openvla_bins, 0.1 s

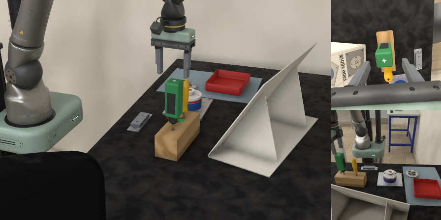R 21 -108 1280, 1 90 44, -91 -18 38, 68. Camera 1441, 0 -90 -44

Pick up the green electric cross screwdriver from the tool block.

128 129 128 128 128 128 158
